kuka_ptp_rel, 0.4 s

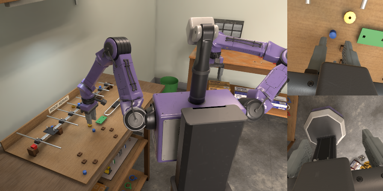R joints 151 51 60 117 -12 -115 95, 380 -189 300, 0 0 -100, 0 -100 0, 94. L joints 155 7 -39 120 29 -43 18, 354 474 91, 0 0 -100, 87 -50 0, 31. Torso joints 645. Base. Camera -676 287 859, 85 -9 -52, -11 -99 -1

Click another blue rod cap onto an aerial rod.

R: PTP_REL {A1 0.15, A2 0.26, A3 -0.03, A4 0.20, A5 0.02, A6 -0.07, A7 0.05}
L: PTP_REL {A1 -0.81, A2 0.95, A3 0.40, A4 0.75, A5 -0.28, A6 2.40, A7 -1.17}
